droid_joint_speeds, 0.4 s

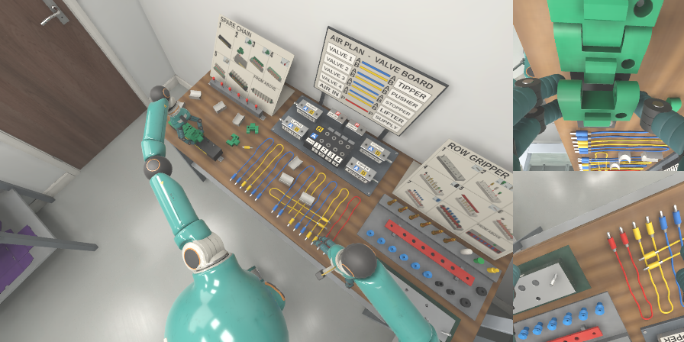R joints 126 39 -55 103 112 -108 8, 372 11 1088, 0 0 -100, 0 100 0, 126, tips 0 -75 146, 12 74 147, -12 74 147. L joints -29 89 51 38 -64 108 -35, 203 737 936, 18 -41 -89, 94 34 3, 50, tips 0 33 145, 12 -34 146, -12 -34 146. Torso joints 405. Base. Camera 203 96 1905, 14 34 -93, 86 -51 -6

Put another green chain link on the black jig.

[0.00, 0.00, 0.00, 0.00, 0.00, 0.00, 0.00, 0.00, 0.000, 0.000, 0.000, 0.000, 0.000, 0.000, 0.000, 0.000, 0.000, 0.06, -0.01, -0.08, -0.02, 0.02, -0.01, -0.02, 0.73, 0.000, 0.000, 0.000, 0.000, 0.000, 0.000, 0.000, 0.000, 0.000, 0.000, 0.000, 0.000, 0.000]
